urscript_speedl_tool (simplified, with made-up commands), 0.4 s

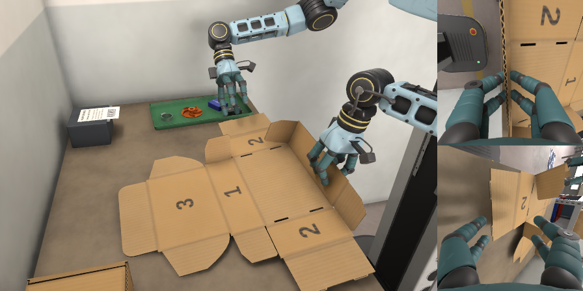R 42 445 879, 20 70 -69, 20 -71 -67, 75, tips 18 -45 131, 19 46 131, -19 45 131, -19 -46 131. L 232 479 602, -23 97 4, -94 -21 -25, 0, tips 19 5 130, 19 -8 130, -19 -7 130, -19 6 130. Base. Camera 554, 0 55 83, 100 1 0

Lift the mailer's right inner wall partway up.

right: speedl(in_tool([0.000, -0.007, 0.118, 0.00, 0.00, 0.00]), a=5)
right: rq_move(84)
right: set_thumb([0.000, 0.000, 0.000])
right: set_index([0.000, 0.000, 0.000])
right: set_middle([0.000, 0.000, 0.000])
right: set_ring([0.000, 0.000, 0.000])
left: speedl(in_tool([0.001, -0.002, 0.014, 0.00, 0.02, 0.01]), a=5)
left: rq_move(255)
left: set_thumb([0.000, 0.000, 0.000])
left: set_index([0.000, 0.000, 0.000])
left: set_middle([0.000, 0.000, 0.000])
left: set_ring([0.000, 0.000, 0.000])
set_base([0.000, 0.000, 0.000])
